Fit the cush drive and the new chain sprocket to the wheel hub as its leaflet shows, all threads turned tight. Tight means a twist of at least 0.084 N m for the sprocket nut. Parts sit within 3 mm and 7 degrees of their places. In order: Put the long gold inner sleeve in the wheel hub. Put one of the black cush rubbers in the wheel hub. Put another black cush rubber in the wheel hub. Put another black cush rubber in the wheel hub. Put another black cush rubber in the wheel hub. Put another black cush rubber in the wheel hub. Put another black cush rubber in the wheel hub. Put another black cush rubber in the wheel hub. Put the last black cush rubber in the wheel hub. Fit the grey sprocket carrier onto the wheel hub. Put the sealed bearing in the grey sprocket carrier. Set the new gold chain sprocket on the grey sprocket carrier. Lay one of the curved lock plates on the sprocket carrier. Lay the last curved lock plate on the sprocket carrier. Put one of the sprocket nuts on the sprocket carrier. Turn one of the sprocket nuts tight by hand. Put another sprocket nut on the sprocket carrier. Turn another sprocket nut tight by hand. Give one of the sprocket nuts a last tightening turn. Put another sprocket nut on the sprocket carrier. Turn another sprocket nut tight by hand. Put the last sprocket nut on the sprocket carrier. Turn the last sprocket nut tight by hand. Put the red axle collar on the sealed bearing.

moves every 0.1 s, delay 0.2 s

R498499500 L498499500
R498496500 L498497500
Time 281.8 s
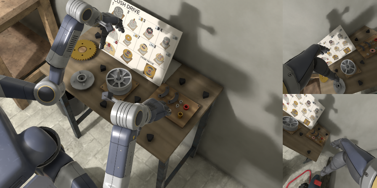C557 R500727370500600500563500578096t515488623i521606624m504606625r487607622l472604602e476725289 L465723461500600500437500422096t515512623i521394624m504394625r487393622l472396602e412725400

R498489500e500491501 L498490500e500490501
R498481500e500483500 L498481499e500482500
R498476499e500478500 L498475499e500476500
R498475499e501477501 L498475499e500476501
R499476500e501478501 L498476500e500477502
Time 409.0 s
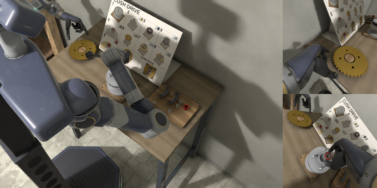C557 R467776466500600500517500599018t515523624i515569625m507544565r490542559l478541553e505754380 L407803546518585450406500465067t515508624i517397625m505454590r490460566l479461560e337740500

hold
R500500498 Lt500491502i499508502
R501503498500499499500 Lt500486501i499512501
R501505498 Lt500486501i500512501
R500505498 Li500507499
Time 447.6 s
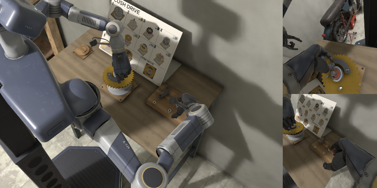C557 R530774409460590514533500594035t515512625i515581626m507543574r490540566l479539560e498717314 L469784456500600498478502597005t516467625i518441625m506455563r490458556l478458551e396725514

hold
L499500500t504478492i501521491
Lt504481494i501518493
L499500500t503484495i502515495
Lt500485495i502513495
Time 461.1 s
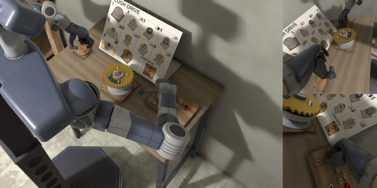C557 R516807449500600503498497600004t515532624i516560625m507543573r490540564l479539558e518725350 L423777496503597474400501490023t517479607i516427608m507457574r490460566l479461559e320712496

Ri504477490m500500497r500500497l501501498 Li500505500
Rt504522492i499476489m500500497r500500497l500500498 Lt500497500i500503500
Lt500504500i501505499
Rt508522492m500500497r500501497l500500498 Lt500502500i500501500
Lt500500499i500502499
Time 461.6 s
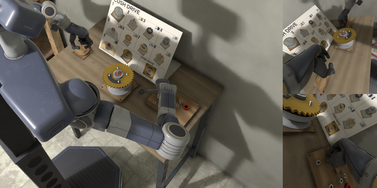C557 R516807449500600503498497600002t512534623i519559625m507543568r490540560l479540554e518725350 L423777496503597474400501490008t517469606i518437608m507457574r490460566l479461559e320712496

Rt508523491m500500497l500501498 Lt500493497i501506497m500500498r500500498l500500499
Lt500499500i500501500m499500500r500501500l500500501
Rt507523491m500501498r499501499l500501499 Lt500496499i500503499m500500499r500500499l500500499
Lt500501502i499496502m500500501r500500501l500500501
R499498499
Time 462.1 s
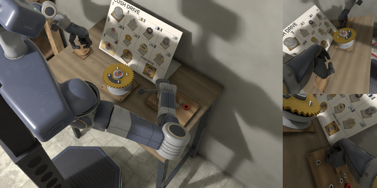C557 R516807449500600504498497600003t515533623i519559625m507543564r490541557l479540552e518725350 L423777496503597474400501490005t518468605i518441606m506457573r490460565l479461559e320712496

R499496499m500501499r500501499l500501499
R500492499
R500488499
R499482499500499500500
R497476500500498500500e503485499
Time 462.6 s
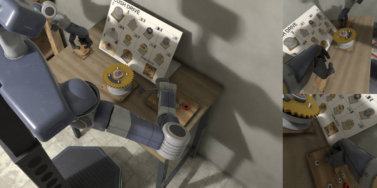C557 R516805449500600504498496600004t517533624i519559625m507545563r490542556l478542551e518725349 L423777496503597474400501490007t518469606i518438608m506457574r490460566l479461560e320712496

R493475502500494500500e503486501
R488480505499487500500e502495504
R485485507499483500500e502501509
R484488507500482500500e502503510
R483488506500482501500
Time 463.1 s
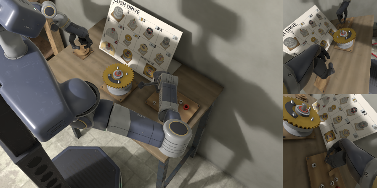C557 R512794450500600503484497599004t517533624i519559625m507545563r490542556l478542551e519719349 L423776496503597474400501490007t518469606i518438608m506457574r490460566l479461560e320712496

R483488506500482501500
R484488506500482500500
R484489506499482500500
R484489506499483500500e503498519
R484488506499483500500t505524491r500501500e503497520
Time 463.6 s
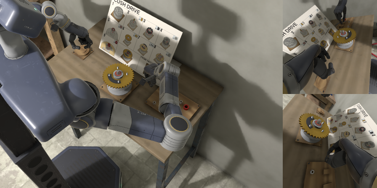C557 R503788454499600502452497588004t517533624i519559625m507545563r490542556l478542551e520721355 L423777496503597474400501490007t518469606i518438608m506457574r490460566l479461560e320712496

R484488506500482500500e502498521
R484488507500482500500
R484488506499483500500
R484488506499483500500
R484488506500482500500t500523491
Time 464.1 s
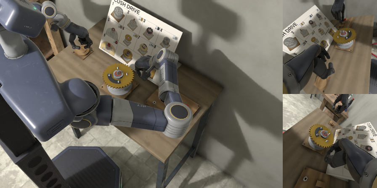C557 R495781458499600501426499567004t521533624i519559625m507545563r490543556l478542551e521720365 L423777496503597474400501490007t518469606i518438608m506457574r490460566l479461560e320712496

R484489506500482500500
R484489506500483500500e498494527
R484488506500483499500e498490526
R484488506500482499500
R483488506499482500500
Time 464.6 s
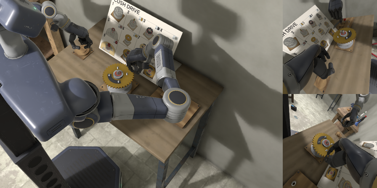C557 R486775462499600500408499538004t520533624i519559625m507545563r490543556l478542551e521719378 L423777496503597474400501490007t518469606i518438608m506457574r490460566l479461560e320712496

R483490506499482500500
R484495506500483500500
R487506504500486500500
R493521501500492499500e494506513
R497524499500497499500
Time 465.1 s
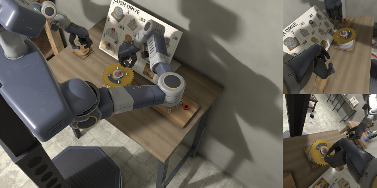C557 R478771466500600499400500506004t520533624i519559625m507545563r490543556l478542551e518716393 L423777496503597474400501490007t518469606i518438608m506457574r490460566l479461560e320712496

R500515499500499500500
R500507499
hold
hold
hold
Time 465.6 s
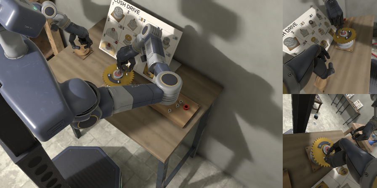C557 R476780467500600498400500501004t520533624i519559625m507545563r490543556l478542551e516720397 L423777496503597474400501490007t518469606i518438608m506457574r490460566l479461560e320712496

Rt500523491
hold
hold
hold
R500500498502498500500t501520493i501479491
R500501498503497500500t500518494i500481493
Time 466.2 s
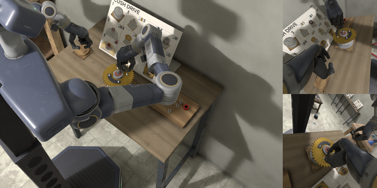C557 R476780467500600498400500501004t519533624i519559625m507545563r490543556l478542551e516720397 L423777496504597474400501490007t518469606i518438608m506457574r490460566l479461560e320712496

R501502498503496500500t500516494i500483493
R501503498503496500500t500515495i502485494
R500503498503496501500t500514495
R500502498502497501500i502486495
R500502498502497500500t499513496
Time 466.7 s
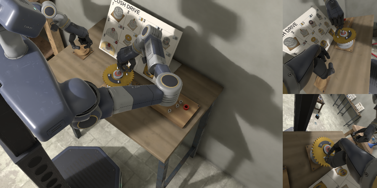C557 R477781467500600503400501495005t518533624i516560625m507545563r490543556l478542551e516721396 L423777496504597474400501490007t518469606i518438608m506457574r490460566l479461560e320712496

R500502498503496500500
hold
hold
hold
hold
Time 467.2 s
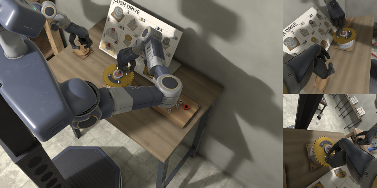C557 R477782467499600507401500490005t517532624i516560625m507545563r490543556l478542551e516722395 L423777496504597474400501490007t518469606i518438608m506457574r490460566l479461560e320712496

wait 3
R500501500499500500500
R500503500
R499503499499500500500t499513496i502487496
R500502499
R500502499
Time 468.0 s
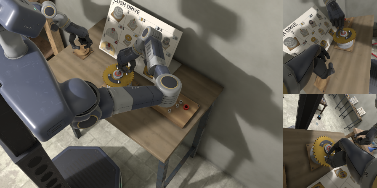C557 R477783467499600505401500489005t517532624i516560625m507545563r490543556l478542551e516722396 L423777496504597474400501490007t518469606i518438608m506457574r490460566l479461560e320712496

R500502499
R499502498
R499502498
hold
hold
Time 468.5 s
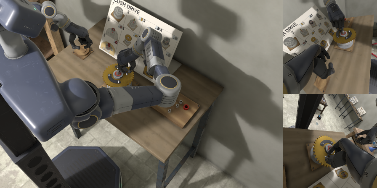C557 R477784467499600505401500490005t515533624i516560625m507545563r490543556l478542551e515723396 L423777496504597474400501490007t518469606i518438608m506457574r490460566l479461560e320712496

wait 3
R500497499500501499500
R500495499499502499500
R501496498498504500500
R501497498498505500500e501496500
R500498499498504500500
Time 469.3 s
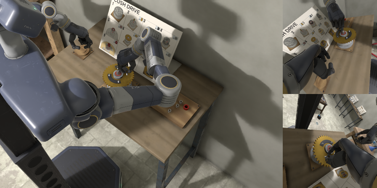C557 R477783467500600504400501491005t515533624i516560625m507545563r490543556l478542551e515723396 L423777496504597474400501490007t518469606i518438608m506457574r490460566l479461560e320712496

R500499499498503500500
hold
hold
hold
hold
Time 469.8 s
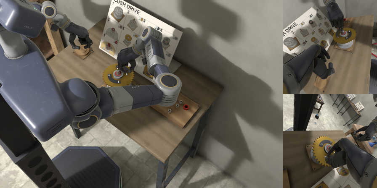C557 R477783467500600500400500497005t515533624i516560625m507545563r490543556l478542551e516722396 L423777496504597474400501490007t518469606i518438608m506457574r490460566l479461560e320712496

hold
R500500498501500500500
R499501498502500500500
R499502498502500500500
R500502498502500501500
R500502498502500501500
R499501498502500500500
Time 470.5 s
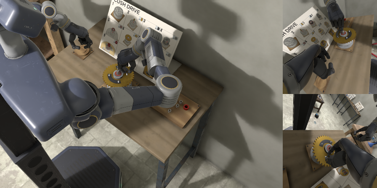C557 R477784467500600503400500497005t515533624i516560625m507545563r490543556l478542551e516722395 L423777496504597474400501490007t518469606i518438608m506457574r490460566l479461560e320712496

hold
R500500499
hold
hold
hold
Rt501506499i501493498
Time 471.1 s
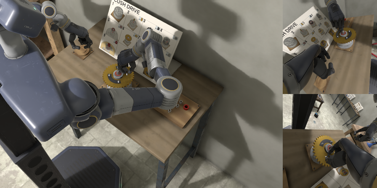C557 R477784467500600505400500498005t515533624i516560625m507545563r490543556l478542551e516723394 L423777496504597474400501490007t518469606i518438608m506457574r490460566l479461560e320712496

Rt501500500i500499500
Rt500499500i500502500
Rt500498500i500503500
Rt500498500i500503500
hold
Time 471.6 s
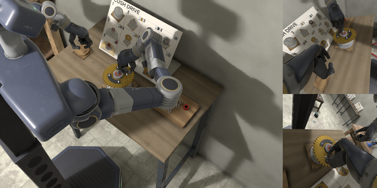C557 R477784467500600505400500498008t515530624i516561626m507545563r490543556l478542551e516723394 L423777496504597474400501490007t518469606i518438608m506457574r490460566l479461560e320712496

Ri499503500
Rt500501500
R500495498i499503500
R501486497
R507478493t500499500i500502500m500499503r500499502l500499502e505488494
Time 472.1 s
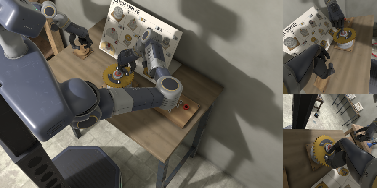C557 R477784467500600505400500498010t515529624i515563625m507545563r490543556l478542551e516723394 L423777496504597474400501490007t518469606i518438608m506457574r490460566l479461560e320712496

R515474486m500499504r500497504l500499503e508484486
R518478484m500499508r500498506l501498506
R515488486i500499500r500499504l501499503
R509497491i500499500m500500503l500500502
R504502496m500500502r500500502l500500502
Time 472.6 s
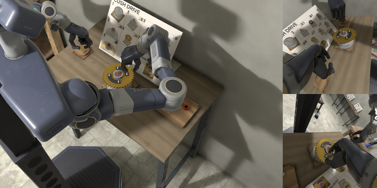C557 R483773462500600505400500498011t515529624i515566625m507544569r490540561l478540555e519718389 L423777496504597474400501490007t518469606i518438608m506457574r490460566l479461560e320712496

R500503499m499500502
Rr500500502
Rm500500502r500500502l500500502
Rm500500502r500500502
Rm500500502
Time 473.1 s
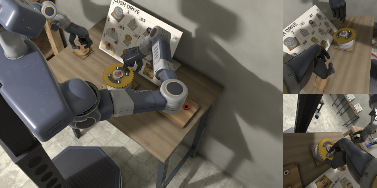C557 R484774460500600505400500498011t515529624i515566625m506543572r490541564l478540558e520718387 L423777496504597474400501490007t518469606i518438608m506457574r490460566l479461560e320712496

Rr500500501l501499501
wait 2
Rt500498501i500502501
Rt500490502i499512502
Rt500476502i499525501
Rt500468499i500532498
Rt500469497i501526497
Ri501516497
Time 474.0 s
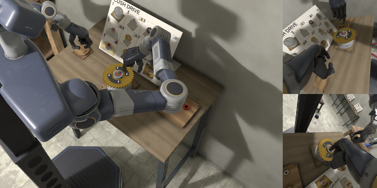C557 R484774460500600505400500498036t515513627i514584627m506543574r490540566l479539560e520718387 L423777496504597474400501490007t518469606i518438608m506457574r490460566l479461560e320712496

hold
hold
hold
R506500493500501500500t500512501i500492501
R514502487499503500500t500516501i500489502
R524513480499505500500t500514499i500488501e503505481
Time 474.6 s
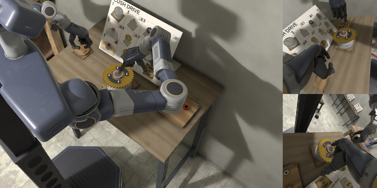C557 R484774460500600505400500498072t515488623i515605624m506543574r490540566l479539560e520718387 L423777496503597474400501490007t518469606i518438608m506457574r490460566l479461560e320712496

R531525474499506500500t500510493i500487492e503508475
R534531471498506500500t501512485i500489489e501513474
R533531472498506500500t501510484i501488483e500513477
R530533474498506500500t501511489i501490489e498515481
R527536478499505500500t501511495i501489494e497516487
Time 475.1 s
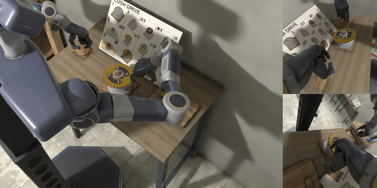C557 R498783449500600502400500507039t516510618i515584619m506543574r490540566l479539560e521722375 L423777496504597474400501490007t518469606i518438608m506457574r490460566l479461560e320712496

R518536485499503500500t501510499i501490499e496515496
R508533492t501510500i501488500e495515502
R501523497i501495500e496511504
R499511499i500495500
R499503500t500499499i500499499
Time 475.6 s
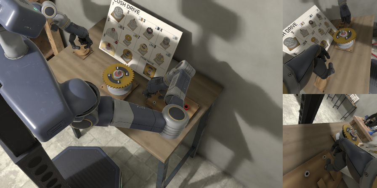C557 R510802440499600500401499514015t517526607i517568608m506543574r490540566l479539560e519730369 L423776496503597474400501490007t518469606i518438608m506457574r490460566l479461560e320712496

Rt500496499i501495499m500500499r500500499l500500499
Rt500499500i500499500m500500501r500499500l500501500
Rt500500499i500499500m500501500r499500500l500501500
Rt500505498i500496498m500500498r500500499l500500499
Rt500501500i500499500m500501500r500501500l500499500
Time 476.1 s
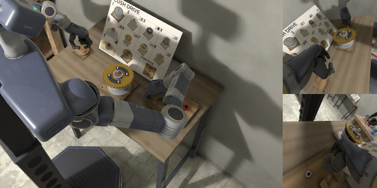C557 R510806440500600500401500514010t518528606i518562608m506543574r490540566l479539559e518732370 L423777496503597474400501490007t518469606i518438608m506457574r490460566l479461560e320712496

Rt500503500i500497499m500500499r500500499l500500499
Rt500501501i500502501m500500502r500500501l500500501
R500501499
R500506499
R499511499
R499513499
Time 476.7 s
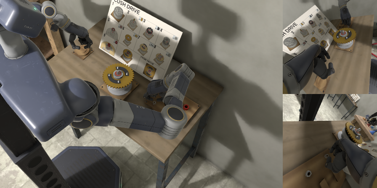C557 R510806440500600500401500514006t518531606i518562608m506543574r490540566l478539560e518732370 L423777496503597474400501490007t518469606i518438608m506457574r490460566l479461560e320712496

R499511499
R499506499
hold
hold
Rt500504500i500496500
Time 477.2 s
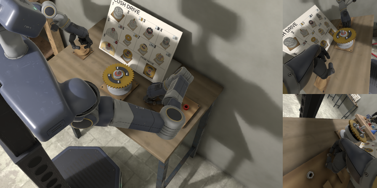C557 R509811440500600500401500514006t518531606i518562608m506543574r490540566l478539560e517735371 L423777496503597474400501490007t518469606i518438608m506457574r490460566l479461560e320712496

Rt500505500i500495500
R500500499i500495500
Rt500499500i500499500
Rt500500499i500498498m500500499r500500499l501500499
Rt501503498i501495497m500500497r500500497l501500497
Rt501505497i501494497
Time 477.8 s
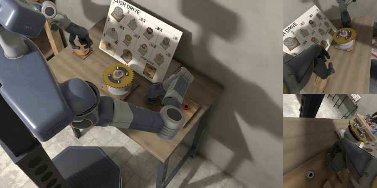C557 R509811440500600500401500514002t517534606i518559608m506543574r490540566l478539560e517735371 L423777496503597474400501490007t518469606i518438608m506457574r490460566l479461560e320712496

Ri501495498m500500497r500500497l501500497
R499499499t500506498i501494498m500500497r500500497l501500497
R499496499m500500497
R500492499i501494497m500500497r500500497l500500498
R499483500m500500497r500500497l500500498
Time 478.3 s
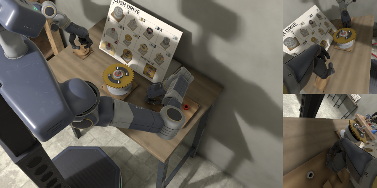C557 R509811440500600500401500514002t518534606i518558608m506544570r490540561l479539555e517735371 L423777496503597474400501490007t518469606i518438608m506457574r490460566l479461560e320712496

R495474501500499500500e505486497
R484467505500495500500m500500497r500501498l500501498e506482502
R472465509500491500500e505483509
R462470514500488500500e503486519
R456476516500485500500t501506497m500501498r499501499l500501499e500490526
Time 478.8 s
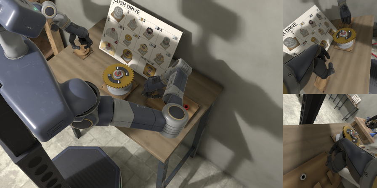C557 R505799442500600500400500509002t518534606i518558608m506544565r490540558l479540552e519729370 L424777496503597474400501490007t518469606i518438608m506457574r490460566l479461560e320712496

R454479517500485500500e498492530
R454480517500485500500e495494534
R454480517500485501500r500501499l500501499e493493536
R456482516500486501500e491492537
R465494512500489500500e490498530
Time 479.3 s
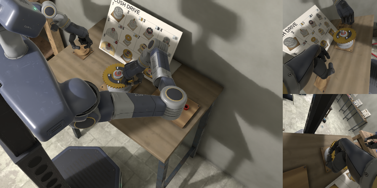C557 R481786451500600500402500481002t518534606i518558608m506545563r490541557l478541551e519723384 L423776496503597474400501490007t518469606i518438608m506457574r490460566l479461560e320712496

R476505507501492500500e491504521
R488510503e494506511
R497508500
R501504498500500500500
hold
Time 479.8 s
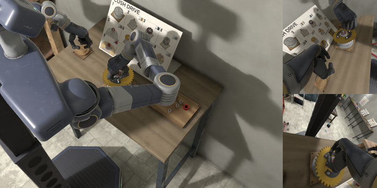C557 R467786457500600500406500467002t518534606i518558608m506545563r490542556l478542551e515723398 L423777496504597474400501490007t518469606i518438608m506457574r490460566l479461560e320712496

hold
R499499499
hold
hold
hold
hold
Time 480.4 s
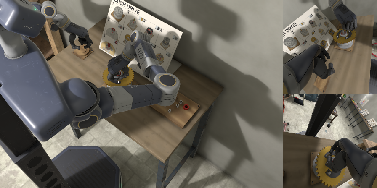C557 R467786457500600500406500467002t518534606i518558608m506545563r490542556l478542551e515723398 L423777496504597474400501490007t518469606i518438608m506457574r490460566l479461560e320712496

R499500498498499499500
R499501498497499498500
R499503498498500498500
R500505498
R500505499
R500504499500501500500
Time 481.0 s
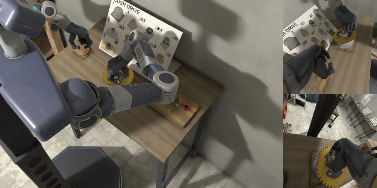C557 R467787456502600497406501466002t518534606i518558608m506545563r490542556l478542551e514723400 L423777496504597474400501490007t518469606i518438608m506457574r490460566l479461560e320712496

R500502499500504500500
R500500499500508500500
R500500499500511500500
R500500499500513500500e505500489
R500500499501512500500
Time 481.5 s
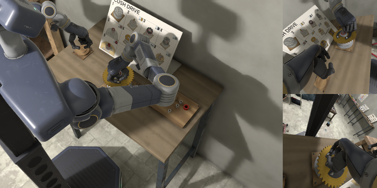C557 R467789456502600496403501474002t518534606i518558608m506545563r490542556l478542551e514724398 L423777496504597474400501490007t518469606i518438608m506457574r490460566l479461560e320712496

R500500499501509500500
hold
R500500499500501500500
hold
hold
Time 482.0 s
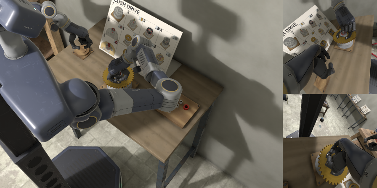C557 R467789456502600497401501489002t518534606i518558608m506545563r490542556l478542551e516725393 L423777496504597474400501490007t518469606i518438608m506457574r490460566l479461560e320712496

Rt500503499i501497499
Rt499500500i500499500
Rt500498500i500502500
Rt500496501i499503500
hold
Rt500499500i499503500m500500501
R500500498503500501500i500502500m500499505r500498503l500499501
R502501498510500502500m500498507r500498506l501498505
R503501497515500503500m500499507r500499505l500498504
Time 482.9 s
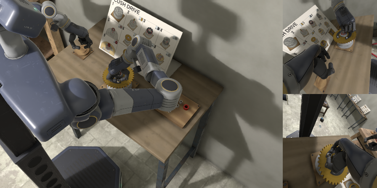C557 R467789456502600497401501489008t518531607i518562608m506545564r490542556l478542551e516725393 L423777496504597474400501490007t518469606i518438608m506457574r490460566l479461560e320712496

R503501497517500503500m500500506r500500503l501499506
R505500502513500502500r500500502e502507481
R509499511r500500502l501499504
R502500513i500499499r500500502l500500502
R487500506r500500502l500500501
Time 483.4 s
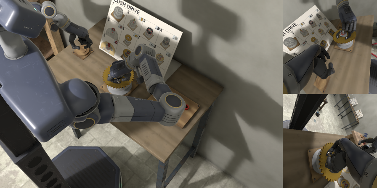C557 R469789458497598520401500489008t518531606i518564609m506543573r490540563l479540558e518730382 L423776495504597474400501490007t518469606i518438608m506457574r490460566l479461560e320712496

R481500491r500500502
R486500474501500500500e504500481 L499499498
R499499472m500500501e505499475
R511499482e503499484
R516499503t502503498e500499501
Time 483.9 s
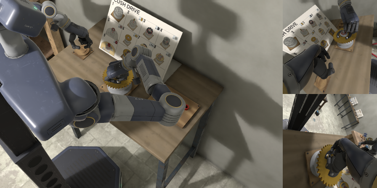C557 R466790456498598521401500490010t515528608i518562607m506543573r490540565l479539559e518730381 L423777496503597474400501490007t518469606i518438608m506457574r490460566l479461560e320712496

R514500524t500501499e497498521
R500500526
R488500515
R481500493
R485499474t500500501
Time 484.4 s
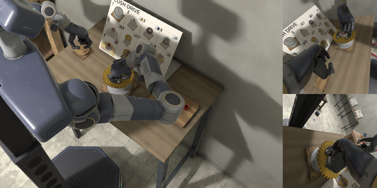C557 R469790461497598521401500489007t518532606i518563608m506543574r490540565l479539559e518729383 L423777496504597474400501490007t518469606i518438608m506457574r490460566l479461560e320712496

R499499471e505499476
R512500481e504497484
R515499502t504503497e500499502
R513499523t501501499e497499520
R500500526
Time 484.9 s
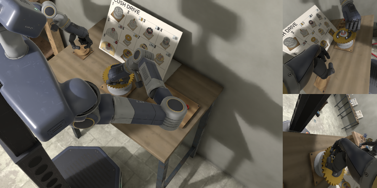C557 R468790453498598521401500489007t517531607i518562607m506543574r490540565l479539559e519730377 L423776495504597474400501490007t518469606i518438608m506457574r490460566l479461560e320712496

R488500515
R482500493
R485499474e504500481
R498499471e505497477
R512500481
